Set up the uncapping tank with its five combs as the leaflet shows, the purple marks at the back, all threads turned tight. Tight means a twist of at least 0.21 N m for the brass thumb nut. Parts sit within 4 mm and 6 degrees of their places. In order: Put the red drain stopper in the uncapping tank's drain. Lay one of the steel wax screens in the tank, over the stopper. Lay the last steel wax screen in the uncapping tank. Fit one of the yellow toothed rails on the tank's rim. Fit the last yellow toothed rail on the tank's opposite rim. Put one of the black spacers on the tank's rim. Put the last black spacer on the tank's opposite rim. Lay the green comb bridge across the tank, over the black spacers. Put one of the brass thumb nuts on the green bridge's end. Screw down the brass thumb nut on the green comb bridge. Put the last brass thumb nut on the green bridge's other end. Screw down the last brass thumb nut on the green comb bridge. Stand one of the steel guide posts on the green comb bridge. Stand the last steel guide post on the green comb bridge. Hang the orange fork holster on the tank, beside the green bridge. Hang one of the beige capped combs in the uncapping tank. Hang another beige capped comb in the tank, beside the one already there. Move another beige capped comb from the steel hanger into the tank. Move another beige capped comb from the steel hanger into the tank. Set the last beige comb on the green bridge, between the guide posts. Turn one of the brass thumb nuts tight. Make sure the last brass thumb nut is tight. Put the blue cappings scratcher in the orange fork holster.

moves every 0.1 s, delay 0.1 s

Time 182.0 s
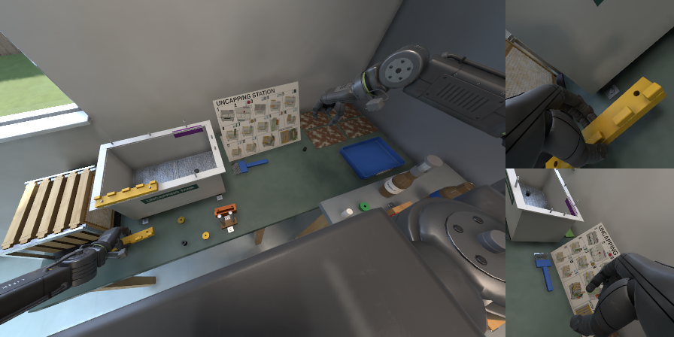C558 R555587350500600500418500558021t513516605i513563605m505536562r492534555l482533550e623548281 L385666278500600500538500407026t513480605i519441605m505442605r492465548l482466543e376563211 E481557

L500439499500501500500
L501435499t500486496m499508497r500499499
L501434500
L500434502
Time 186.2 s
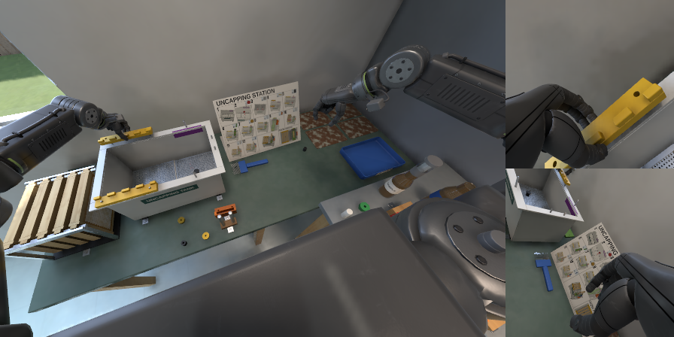C558 R555588350500600500418500558021t513516605i513563605m505536562r492534555l482533550e623548281 L381618363499600498533499406026t512481604i519442605m505442605r492464547l482465543e392559268 E481557

L500505498
L500506498
L500506498
L500506498
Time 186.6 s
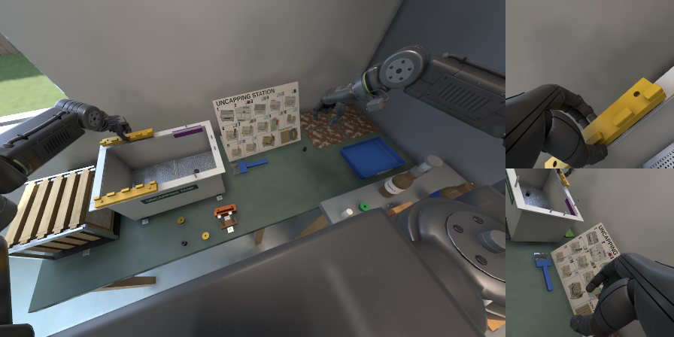C558 R555588350500600500418500558021t513516605i513563605m505536562r492534555l482533550e623548280 L381620363499600498533499406026t512481604i519442605m505442605r492464547l482465543e393560268 E481557

L500505498
L500506498
L500505498
L500504499
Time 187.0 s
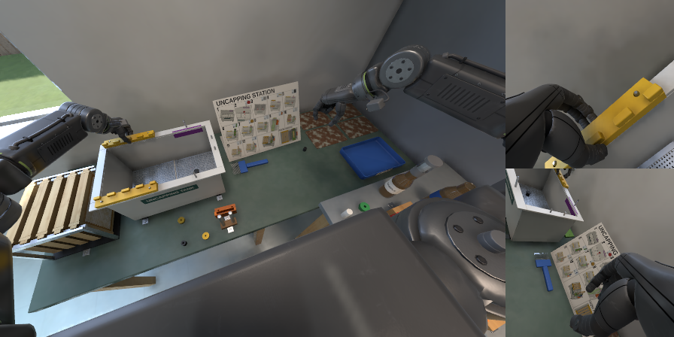C558 R555588350500600500418500558021t513516605i513563605m505536562r492534555l482533550e623548280 L381623363499600498533499406026t512481604i519442605m505442605r492464547l482465543e393561268 E481557

hold
hold
L500501498
hold
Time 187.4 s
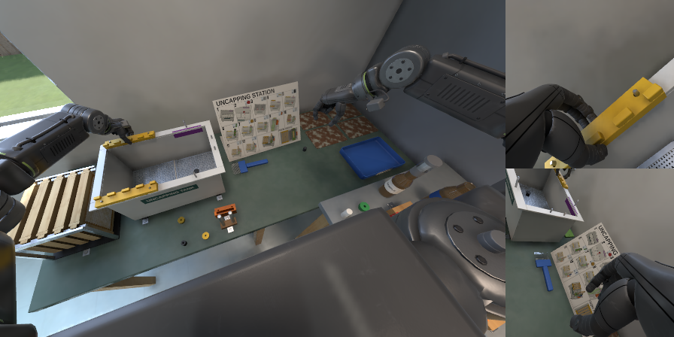C558 R555588350500600500418500558021t513516605i513563605m505536562r492534555l482533550e622548281 L381623363499600499533499406026t512481604i519442605m505442605r492464547l482465543e393561269 E481557

hold
Lt500486497i500506499
Le501507501
Le502515499
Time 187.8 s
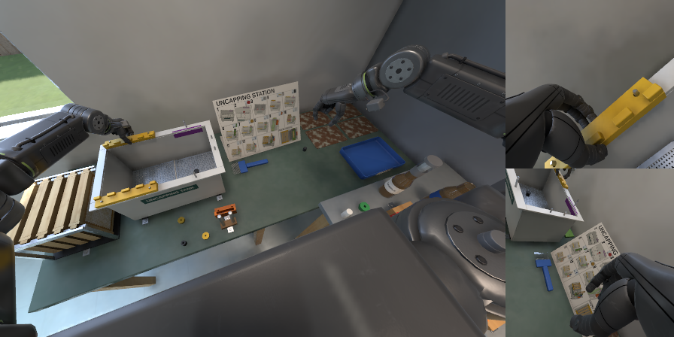C558 R555587350500600500418500558021t513516605i513563605m505536562r492534555l482533550e622548281 L381623363499600499533499406026t512481604i520442605m505442605r492464547l482465543e393561268 E481557

L500501499e504521498
Le506524498
Le507523499
L500501498e508524499
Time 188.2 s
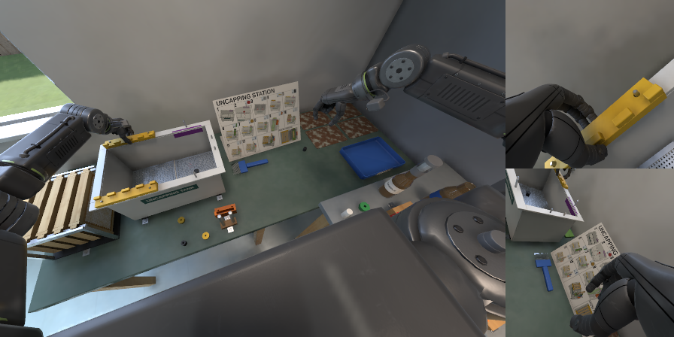C558 R555587350500600500418500558021t513516605i513563605m505536562r492534555l482533550e622548281 L381623363499600498533499406026t512481604i520442605m505442605r492464547l482465543e394569267 E481557

Le509523500
Le509520501
hold
L500501498
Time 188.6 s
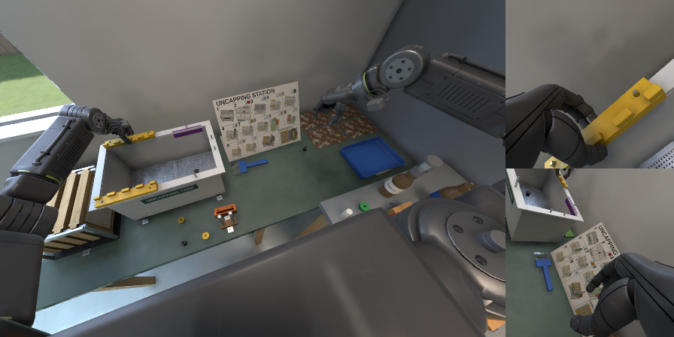C558 R555587350500600500418500558021t513516605i513563605m505536562r492534555l482533550e622548281 L381623363499600498533499406026t512481604i520442605m505442605r492464547l482465543e397576267 E481557

hold
hold
L500499499
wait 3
L499500498t500488497i500505499m500506498
Lt500495499i500502499m500502499
Lt500501500i500499500m500499500
Lt500501500i500499500m500499500
Lt500502500i500498500m500498500
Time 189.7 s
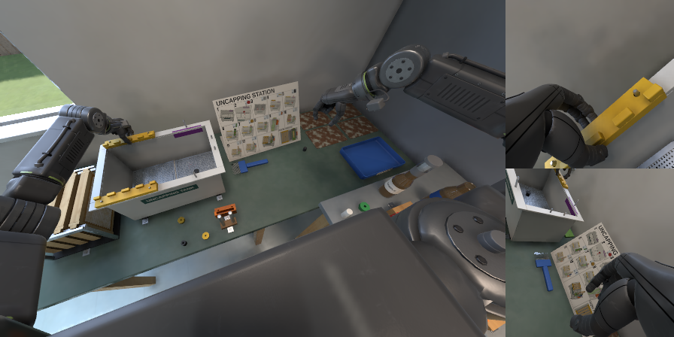C558 R555587350500600500418500558021t513516605i513563605m505536562r492534555l482533550e622548281 L381623363499600498533499406030t512483604i520440605m505440605r492464547l482465543e397576267 E481557

Lt500502500i500498500m500498500
Lt500505500i500495500m500495500r500500501l500500501
Li500495500m500495500r500500503l500500502
Lr500501503l500501502
Lt501501500r500502505l501502505
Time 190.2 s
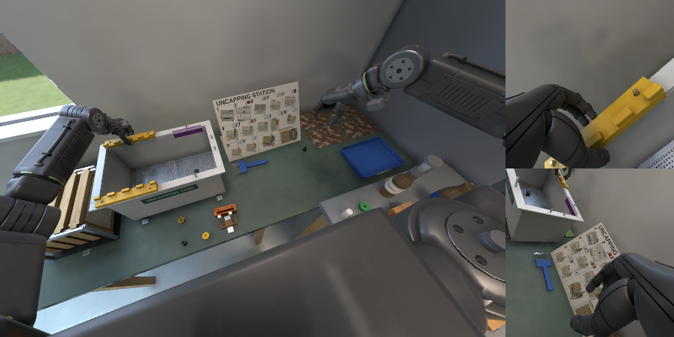C558 R555587350500600500418500558021t513516605i513563605m505536562r492534555l482533550e622548281 L381623363499600498533499406040t512487604i520435605m505435605r492465549l482466544e397576267 E481557

L500498499r500500503l500501503
L500492499r500500503l500500503
L501484497500501500500t500497500i500502500m501502500r500500503l500500503
L507477486500504500500t500498500i500501500m501500500
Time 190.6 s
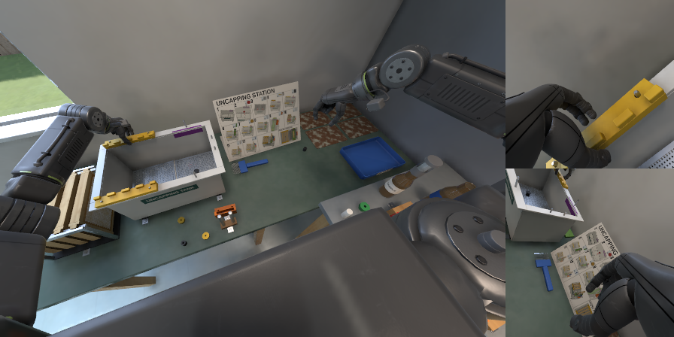C558 R555587350500600500418500558021t513516605i513563605m505536562r492534555l482533550e622548280 L381621363499600498533499406039t513487604i520435605m505435605r492466554l482467549e396575266 E481557

L515474473500509500500t500493499i500503500m500502500l501500500
L523475459500513500500t500497500i500503500m500503500l501500500
L528476451500516499500t500496500i500502500m500502500
L531479447499517499500t500501500l500500501
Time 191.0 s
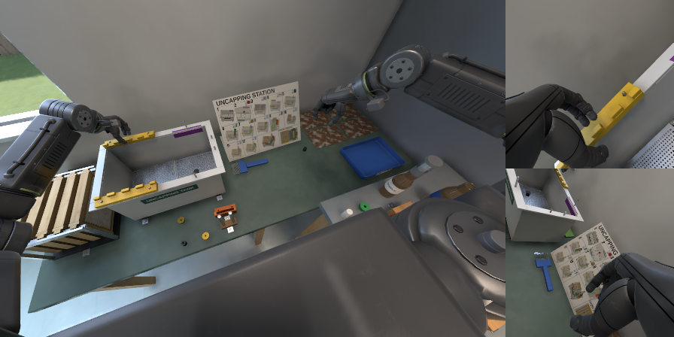C558 R555587350500600500418500558021t513516605i513563605m505536562r492534555l482533550e623548280 L389612351498600499520500402032t513482604i520438605m505438605r492466555l483467550e387575254 E481557

L532482446499518499500t500498500i500501500m500501500e477492456
L533486446499518499500t500493499i500504500m500504500r500500499l500500499
L534489445499518499500t500499500i500500501m500500501r500500501l500501500
L534493444499518499500t500502500i500499500m500500501
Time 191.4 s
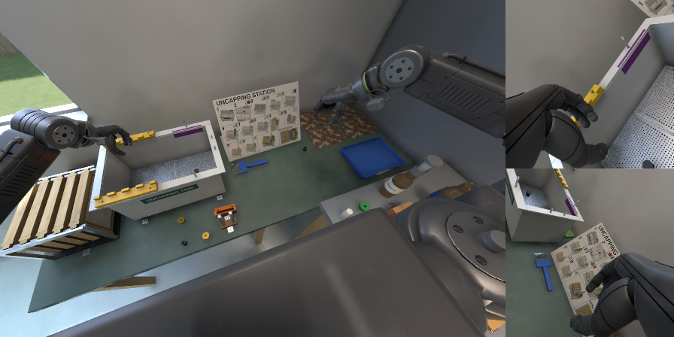C558 R555587350500600500418500558021t513516605i513563605m505536562r492534555l482533550e622548281 L400606333498600499498499400026t513478604i520440605m505440605r492466555l482467550e380572238 E481557

L534497444499518499500t500504501i500499500m500499500
L533503444499518499500
L533509445499519499500l500499500
L532519447499520498500
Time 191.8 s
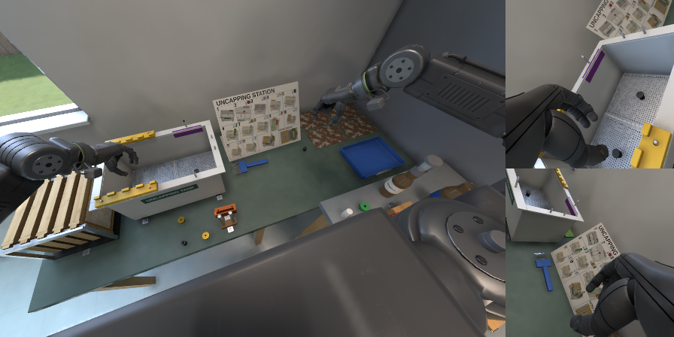C558 R555587350500600500418500558021t513516605i513563605m505536562r492534555l482533550e622548281 L412606314498600500476499403030t513482605i520439605m505439605r492466556l482468550e376568223 E481557

L530528451499520498500
L527538456499520499500
L523545462499519499500
L520551467500519499500
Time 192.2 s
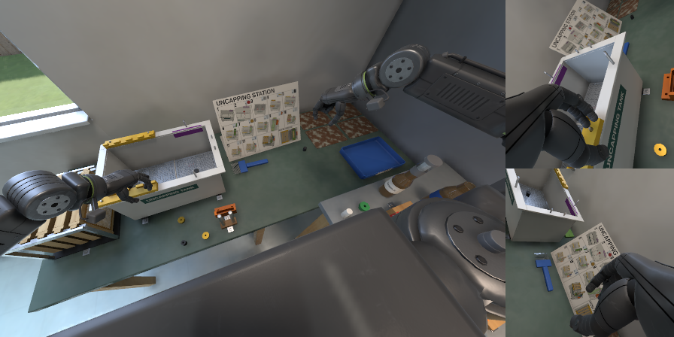C557 R555587350500600500418500558021t513516605i513563605m505536562r492534555l482533550e622548281 L422619298499600500454499411031t513482605i520439605m505439605r492466556l482467550e376566213 E481557

L517554471500518499500
L516556472500518499500
L516556473500517500500
L516556473500517500500
